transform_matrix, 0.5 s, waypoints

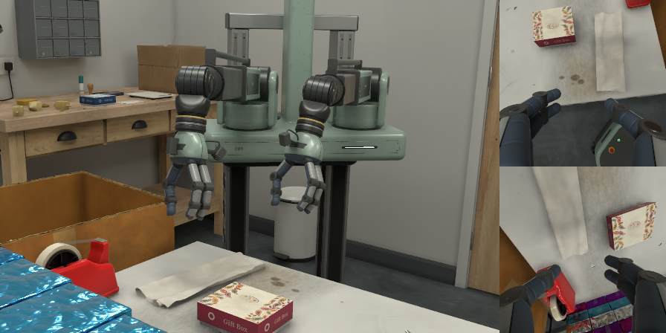R 713 -382 917, 28 -10 -96, 83 53 18, 64, tips 0 -41 145, 12 40 147, -12 40 147. L 628 -156 901, 30 -29 -91, -80 -59 -8, 64, tips 0 41 145, 12 -40 147, -12 -40 146. Camera 1799 -410 1259, -96 14 -23, 14 99 2
right matrix: -0.490 0.827 0.275 0.713 0.840 0.532 -0.104 -0.382 -0.233 0.180 -0.956 0.917; gripper: 0.064; thumb: 0.000 -0.041 0.145; index: 0.012 0.040 0.147; middle: -0.012 0.040 0.147
left matrix: 0.514 -0.804 0.299 0.628 -0.753 -0.590 -0.291 -0.156 0.410 -0.076 -0.909 0.901; gripper: 0.064; thumb: 0.000 0.041 0.145; index: 0.012 -0.040 0.147; middle: -0.012 -0.040 0.146

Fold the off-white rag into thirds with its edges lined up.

right matrix: -0.498 0.833 0.241 0.612 0.839 0.533 -0.109 -0.383 -0.219 0.148 -0.964 0.978
left matrix: 0.534 -0.807 0.252 0.596 -0.772 -0.587 -0.243 -0.111 0.344 -0.065 -0.937 0.948; gripper: 0.065; middle: -0.012 -0.041 0.146
